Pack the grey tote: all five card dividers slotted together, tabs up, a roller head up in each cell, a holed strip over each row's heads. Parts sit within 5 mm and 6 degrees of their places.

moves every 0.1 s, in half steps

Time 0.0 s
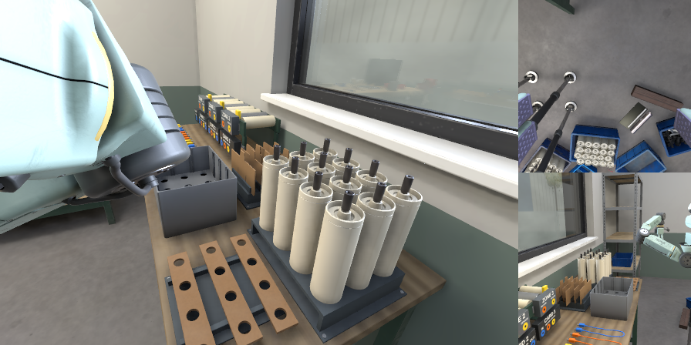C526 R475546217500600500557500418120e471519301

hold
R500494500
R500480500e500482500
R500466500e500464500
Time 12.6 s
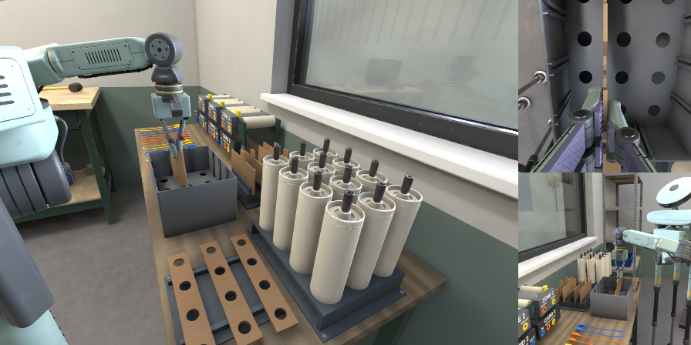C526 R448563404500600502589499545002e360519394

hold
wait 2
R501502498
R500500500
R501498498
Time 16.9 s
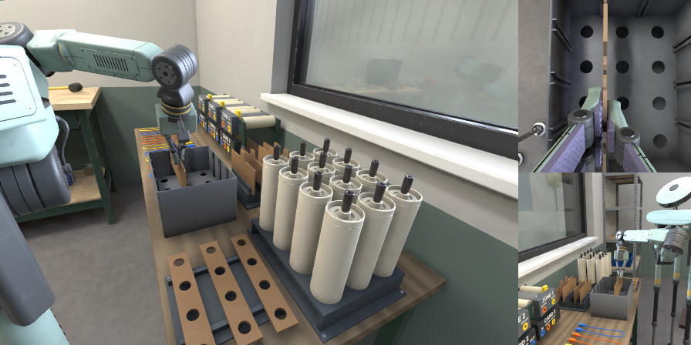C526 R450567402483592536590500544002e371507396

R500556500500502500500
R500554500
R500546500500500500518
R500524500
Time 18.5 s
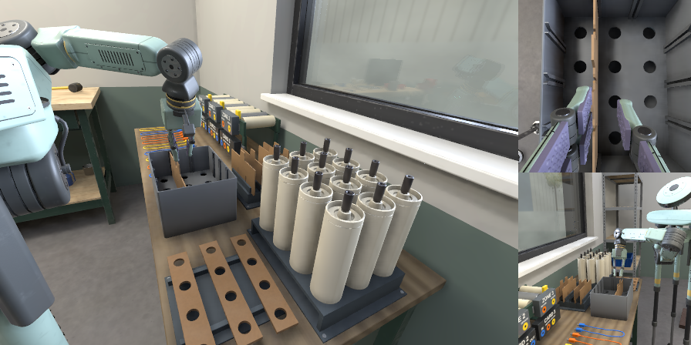C526 R454562404484593534590500544024e374506397

R577490540489500496500
R591498548488500493500
R597500550488500493500
R600500551488500493500
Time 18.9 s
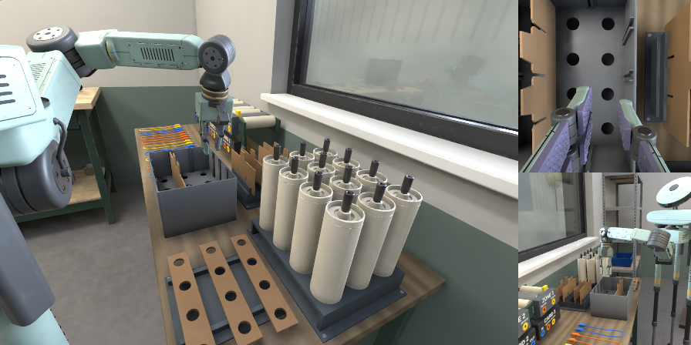C526 R473561414487596525590501544024e389507404

R599502550488500493500
R599502550488502491500
R597502550490502492500
R597502550490500492500
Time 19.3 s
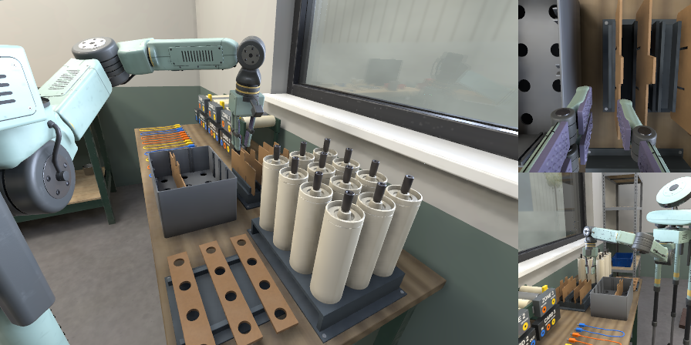C526 R492561423491598516590501544024e408511410

R599502550488500491500
R600502553488500491500
R600502553488500491500
R597502550490500492500
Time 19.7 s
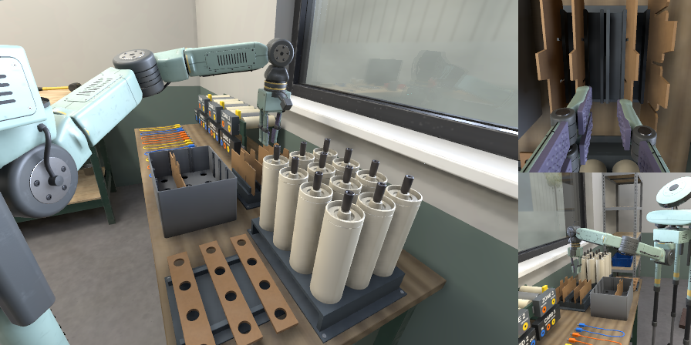C526 R515562435496600505590501544024e428516411

R586504544490500492500
R572508536491500495500
R546520526495500496500
R525528514
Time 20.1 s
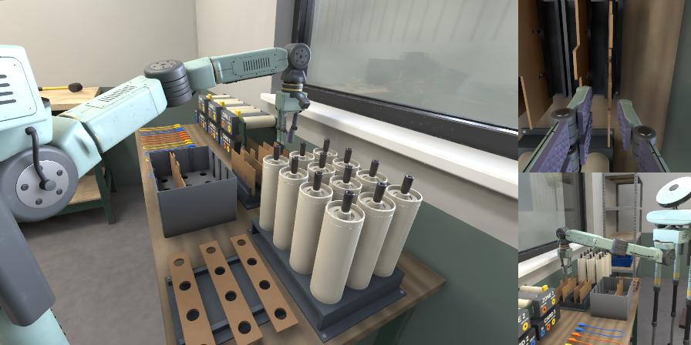C526 R528564441499600499590501544024e447521407

R507522505
R502508501
hold
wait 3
R499500502
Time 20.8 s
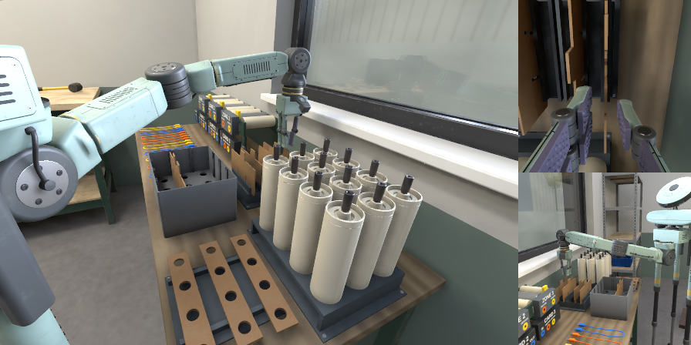C526 R529566442500600500590500544024e447522408

hold
hold
hold
R500514500
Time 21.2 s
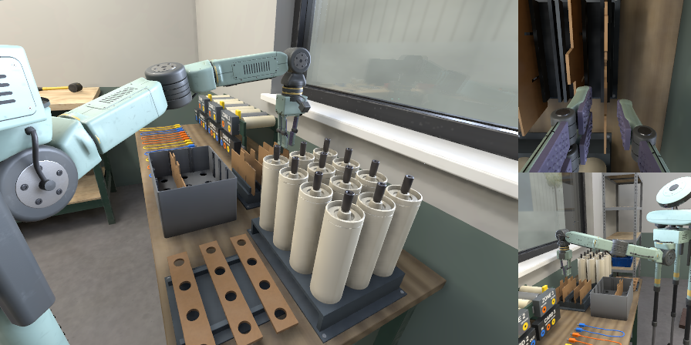C526 R529566442500600500590500544024e447522408

R500530500
R501542503
R500544500
R500538500
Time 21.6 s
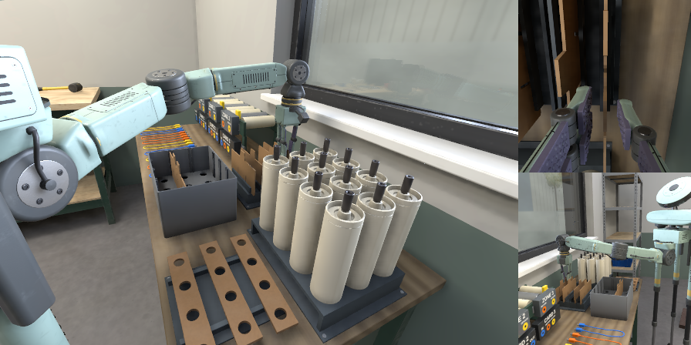C526 R529575442500600500590500544024e446526409

R500528500
R500516500
R500506500
hold
R500500500500500500476
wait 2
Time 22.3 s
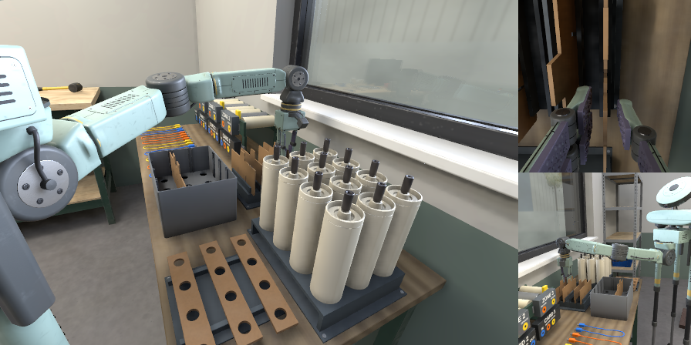C526 R529578442500600500590500544024e445528410

hold
hold
hold
hold
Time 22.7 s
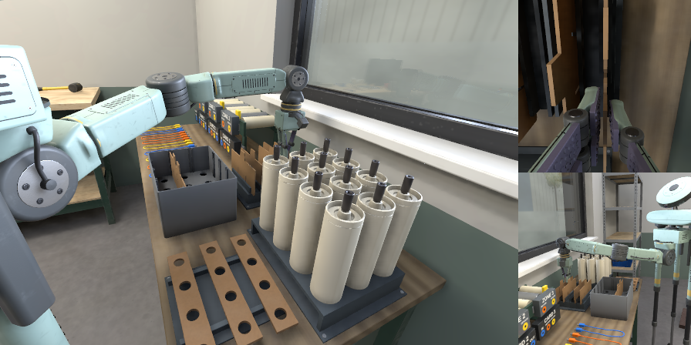C526 R529578442500600500590500544004e445528410

hold
hold
hold
hold
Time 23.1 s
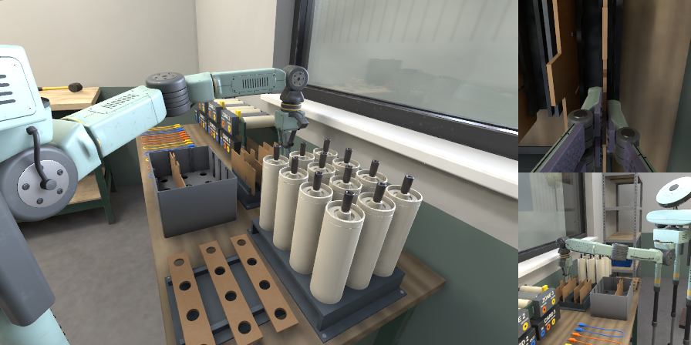C526 R529578442500600500590500544002e445528410

hold
R500478500
R500454500
R500426500
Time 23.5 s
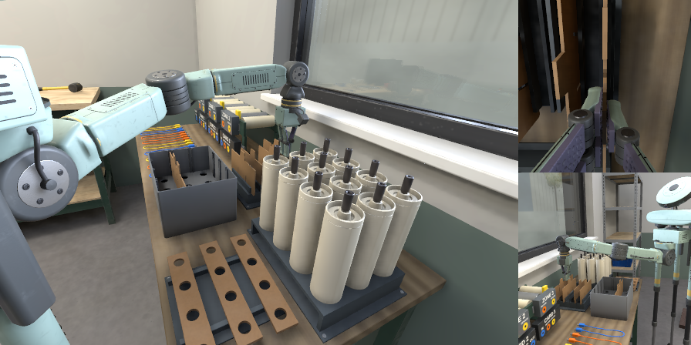C526 R529573442500600500590500544002e446525409

R500408500
R500400500
R497400497
R482418491
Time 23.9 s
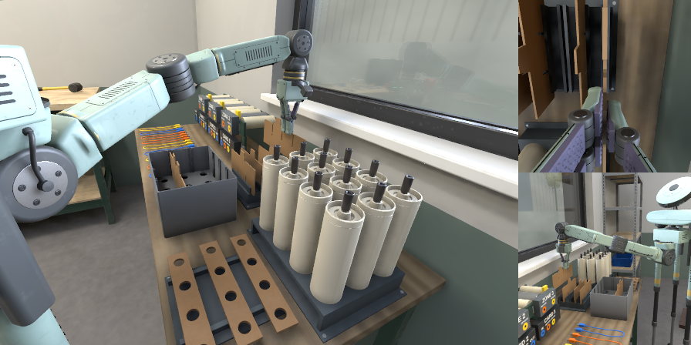C526 R529553442500600499590500544002e450516404

R463442484
R436468471498500499500
R416490462
R404500455496500499500
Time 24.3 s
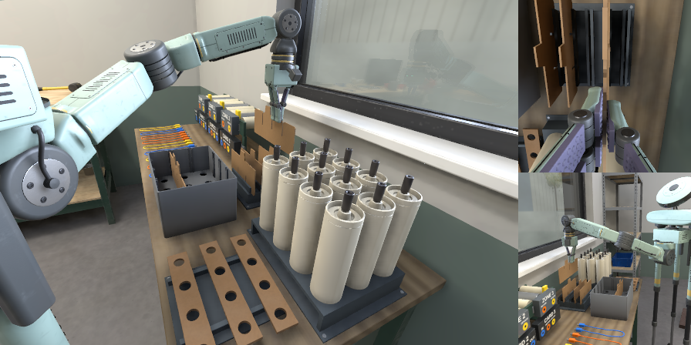C526 R516545436501600500590499544002e435511408

R404500455
R402500454496500500500
R401500452496500500500
R403502452494500500500
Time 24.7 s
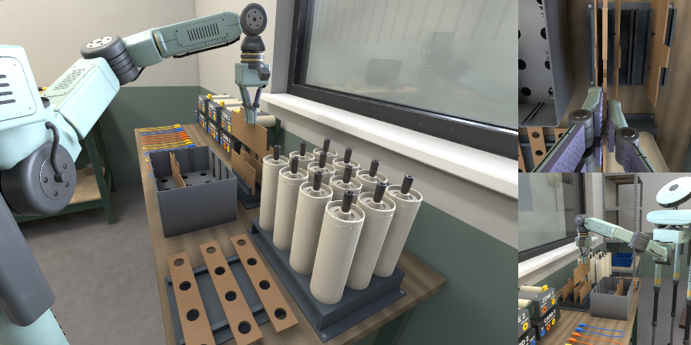C526 R496544427502600499590499544002e410510410

R402502454
R404502455496500500500
R404500455496500500500
R411500458496500500500
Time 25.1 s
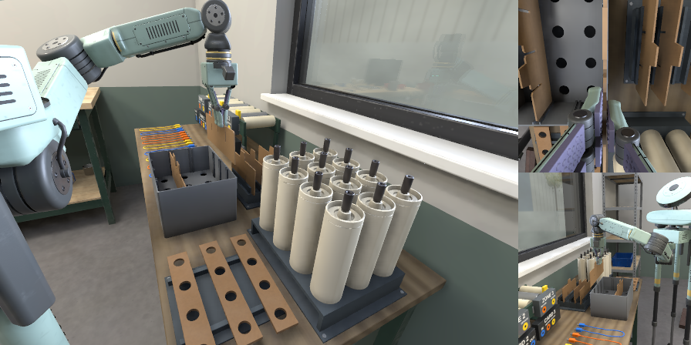C526 R475545417503600497590499544002e388511406

R428504464496500500500
R451514477
R473522487
R491516495
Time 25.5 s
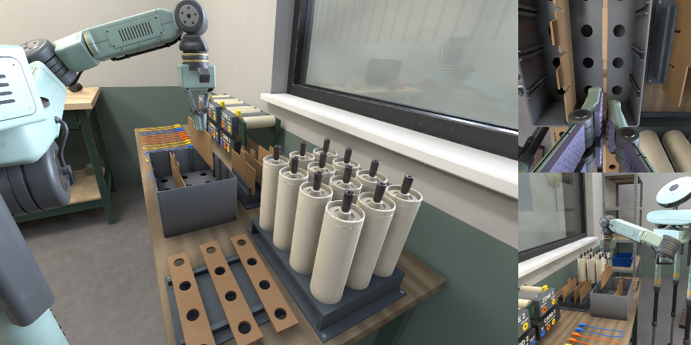C526 R464547411502600495590500544002e377514403

hold
hold
hold
R500510500
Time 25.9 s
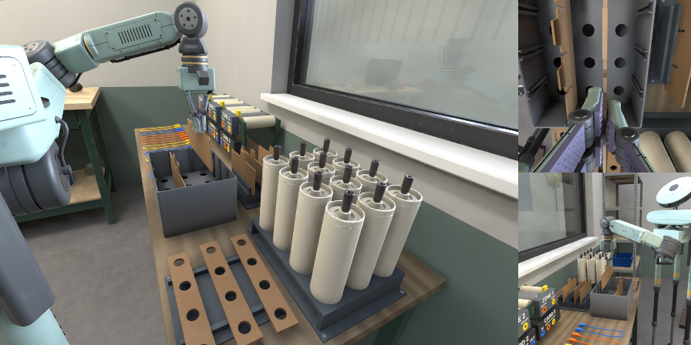C526 R463548411502600495590500544002e377515403

R499518502
R499522502
R499518502
R499514504
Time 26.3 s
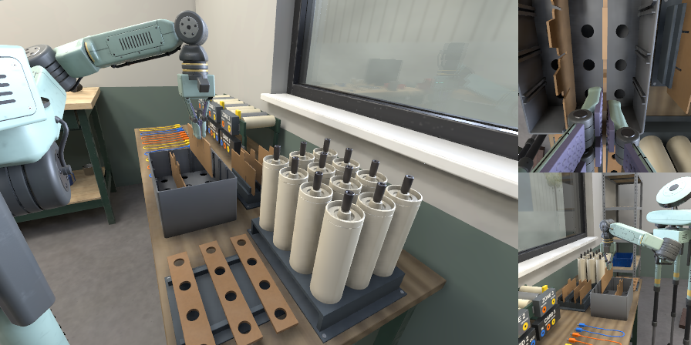C526 R463552412502600495590500544002e376517403

R498510506
R499512502502500501500
R501516498504500501500
R501520498506500502500
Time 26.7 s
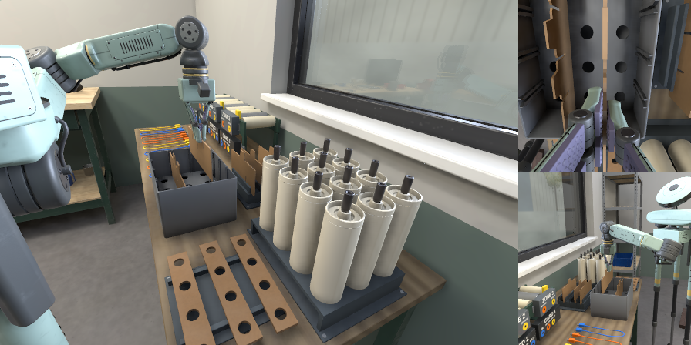C526 R463555411502600496590500544002e376518403

R501520496506500502500
R501524496506500502500
R501530498
R501538498502500501500
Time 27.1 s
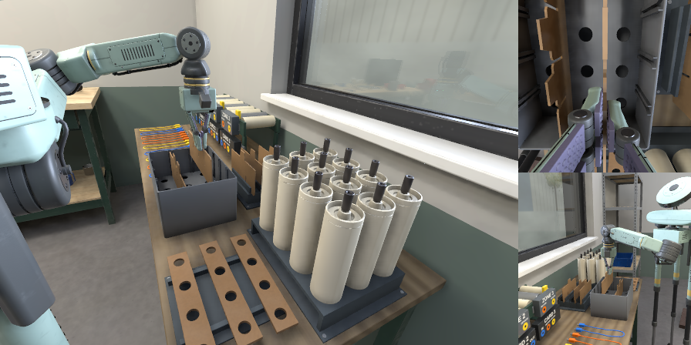C526 R464560411500600500590500544002e376519404

R501544498
R500552500
R500556500
R500552500
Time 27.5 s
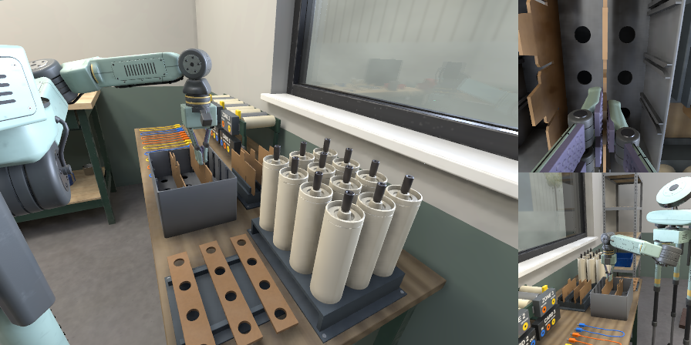C526 R464572411500600500590500544002e375524405

R500546500500500500518
R500526500
R500508500
hold
